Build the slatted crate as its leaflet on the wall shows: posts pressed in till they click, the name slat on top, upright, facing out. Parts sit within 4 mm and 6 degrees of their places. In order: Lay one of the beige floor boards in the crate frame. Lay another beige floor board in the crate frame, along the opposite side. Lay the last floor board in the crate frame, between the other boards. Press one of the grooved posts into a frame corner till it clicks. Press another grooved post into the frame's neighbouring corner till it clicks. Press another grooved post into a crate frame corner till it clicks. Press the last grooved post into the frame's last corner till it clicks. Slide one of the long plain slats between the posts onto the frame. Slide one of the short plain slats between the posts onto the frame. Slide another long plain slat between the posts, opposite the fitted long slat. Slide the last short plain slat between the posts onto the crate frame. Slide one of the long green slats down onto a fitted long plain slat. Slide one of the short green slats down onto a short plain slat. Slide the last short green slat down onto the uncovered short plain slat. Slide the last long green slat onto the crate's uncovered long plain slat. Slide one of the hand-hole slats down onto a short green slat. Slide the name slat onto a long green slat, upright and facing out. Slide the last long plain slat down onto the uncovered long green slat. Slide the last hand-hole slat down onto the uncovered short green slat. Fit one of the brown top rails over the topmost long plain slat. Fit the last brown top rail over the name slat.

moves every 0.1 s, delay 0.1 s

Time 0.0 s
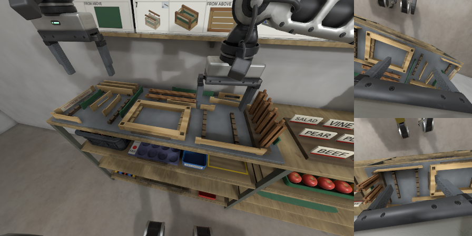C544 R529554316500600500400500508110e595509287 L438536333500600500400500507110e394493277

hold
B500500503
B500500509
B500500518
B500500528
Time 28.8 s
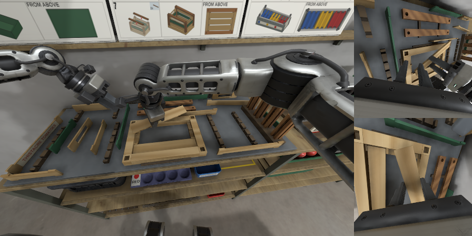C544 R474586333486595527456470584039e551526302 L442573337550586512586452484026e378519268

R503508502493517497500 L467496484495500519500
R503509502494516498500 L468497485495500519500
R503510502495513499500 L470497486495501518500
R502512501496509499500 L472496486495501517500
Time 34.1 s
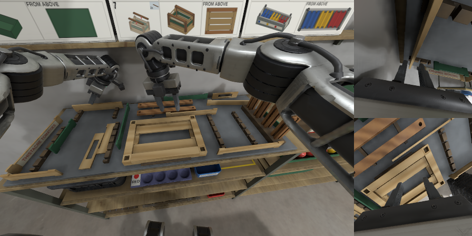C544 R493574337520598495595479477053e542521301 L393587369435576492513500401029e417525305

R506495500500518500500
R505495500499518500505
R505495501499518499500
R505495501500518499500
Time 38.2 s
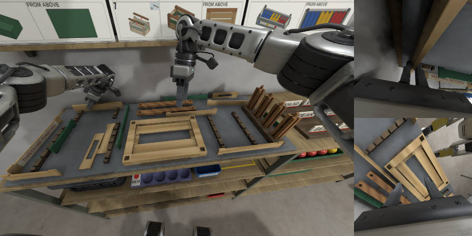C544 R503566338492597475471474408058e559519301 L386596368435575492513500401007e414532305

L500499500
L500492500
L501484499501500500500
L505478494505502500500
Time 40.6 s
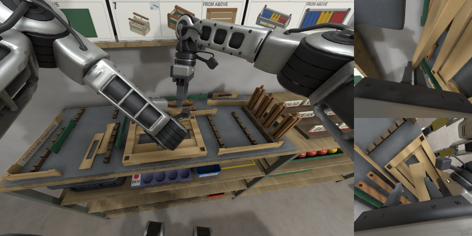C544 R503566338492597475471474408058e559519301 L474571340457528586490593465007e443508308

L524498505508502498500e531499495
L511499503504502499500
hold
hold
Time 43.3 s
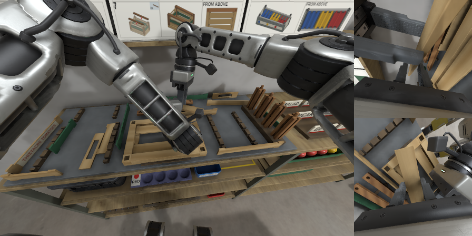C544 R503570337492596474471473408039e560520302 L483570342460520589492596475026e458507306

L505498489e514493494
L508496482500499500500e516493493
L509495477e516494493
L503496478499496499500e514493493
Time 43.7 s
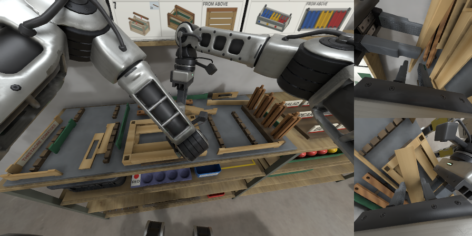C544 R503570337492596474471473408039e560520302 L486569336459520589492596475026e462504304

L494499482497491497500e509492494
L486502486495487495500e503490495
L481504488494484495500e498491497
L480503488494483494500e496491497
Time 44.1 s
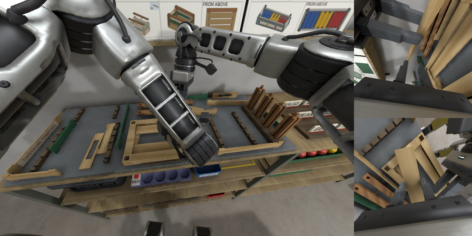C544 R503570337492596474471473408039e560521302 L482569329448527581501595469026e467501301

L479504488495483493500e493491497
L478504488495483493500e493489496
L478504488495483493500e489491498
L479503488496483493500
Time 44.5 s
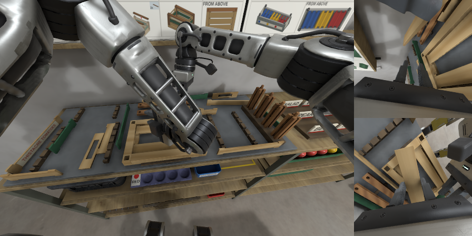C544 R503570337492596474471473408039e560521302 L473570323432539562520591464026e464496300

L478504488497484493500
L477505488497484493500
L477505488497483492500
R500498501 L477504488498483492500
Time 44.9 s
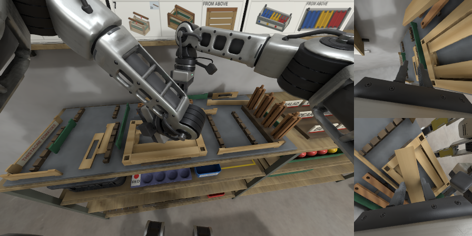C544 R503570337492596474471473408039e560520302 L463572318424550542539586467026e455495301

R500495501501499500500 L477504488499483492500
R499496499503497499500 L477504487499483492500
R498502497506494498500 L476504487499484492500
R496509494508491498500 L476504488500484492500
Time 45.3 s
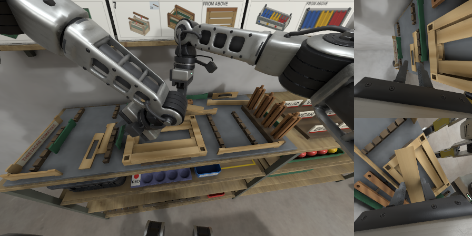C544 R503569337494597477473477406039e560519301 L453574312423560521557580478026e442494302

R495516491510489498500 L477504488501483492500
R493521488511489499500 L477504489501483492500e462504494
R492523486511488499500 L477504489501484492500
R491523486511488499500 L476505489502484492500
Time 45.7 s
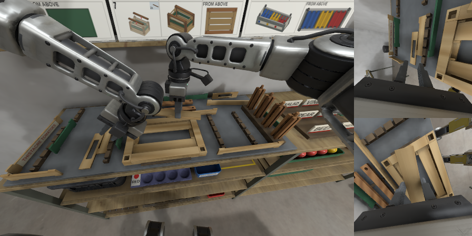C544 R500577332499600493489493401039e563520301 L442576307428570502570572496026e426495299

R492524487511488500500 L477504488503483493500
R493523489511489500500 L477504489503483493500
R493522490510490501500 L477504490503484493500
R494520493507492501500 L478504490504484493500e459511477
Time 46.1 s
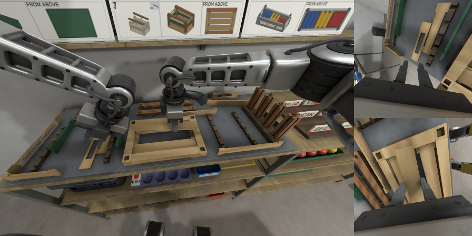C544 R497587327499600510507510401039e565521301 L432578302439578488576563517026e409497293

R497516496504495500500 L478504490505484493500e458522475
R499511498502498500500 L478504490505484494500e457524471
L477504490505483494500e463527469
L478504491506483495503e465528466
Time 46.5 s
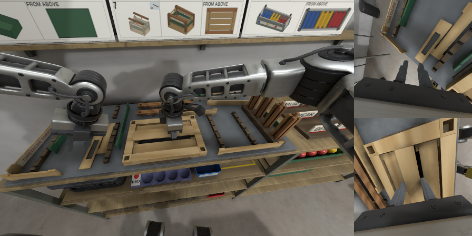C544 R495593325498599516513516402039e565524301 L422580297451585480575552541026e390505281

R500500500 L478504491506484495500
L478504492506484495500e474528462
L478503492507484496500e478531461
L478504492507484497500e483530462
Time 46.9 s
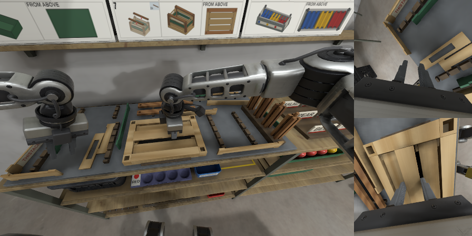C544 R495593325498599515513516402039e565524301 L412582294464591478565541564029e376517265

L479504493507483497500
L480503493507483497500
L480503493508484497500
L480504494508484498500e496517467
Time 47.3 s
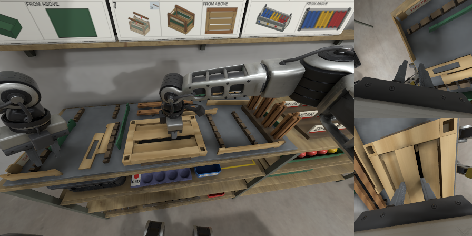C544 R495593325498599515513516402039e565524301 L403583290475595480548530583029e370530248

L480504494508484499500
L481503494508484500500
L481503495508483500500e502509473
L481504495508483500500e503504474
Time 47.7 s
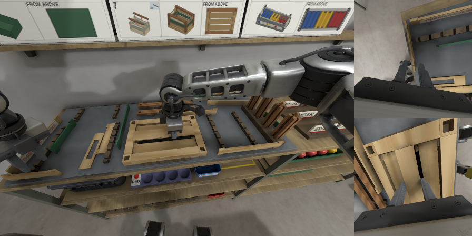C544 R495593325498599515513516402039e565524301 L394585287481597487525518595029e370537233

L481504495508484500500e504503475
L482505495508484501500
L482506495507484502500
L484507496506487502500
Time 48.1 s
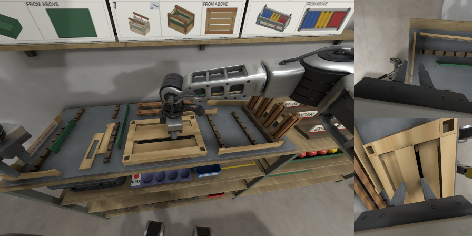C544 R495593325498599515513516402039e565524301 L385587285482598494500506600029e372539222

L488508497504491501500
L493507498503495501500
hold
hold
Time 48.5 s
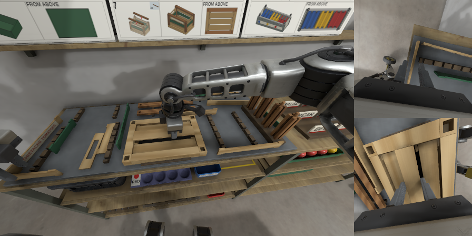C544 R495593325498599515513516402039e565524301 L381590284481598498488500599029e373541216

hold
R500503501
R500505501
R500507501
R500506500
